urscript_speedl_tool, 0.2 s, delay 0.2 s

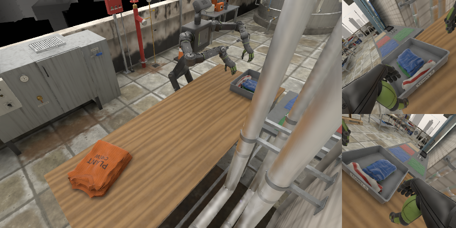R 501 910 1514, 5 99 10, 82 1 -57, 59, tips 15 10 124, 21 84 125, 4 84 125, -13 84 122, -27 86 109. L 701 907 1719, -10 99 -5, -56 -1 83, 59, tips 15 -10 125, 21 -84 125, 4 -84 125, -13 -85 121, -28 -87 109. Base. Camera 1113, -3 68 73, 100 4 0

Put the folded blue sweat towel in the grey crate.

speedl(in_tool([-0.089, -0.111, -0.030, -0.09, -0.12, 0.10]), a=5) # right
rq_move(63) # right
set_thumb([0.000, -0.014, 0.000]) # right
set_index([0.000, 0.016, 0.000]) # right
set_middle([0.000, 0.013, 0.000]) # right
set_ring([0.000, 0.012, 0.000]) # right
set_little([-0.003, 0.012, -0.003]) # right
speedl(in_tool([-0.019, 0.097, -0.023, 0.10, -0.09, -0.10]), a=5) # left
rq_move(62) # left
set_thumb([0.000, 0.016, 0.000]) # left
set_index([0.000, -0.014, 0.000]) # left
set_middle([0.000, -0.014, 0.000]) # left
set_ring([0.000, -0.014, 0.000]) # left
set_little([-0.001, -0.019, -0.006]) # left
set_base([0.000, 0.000, 0.00])
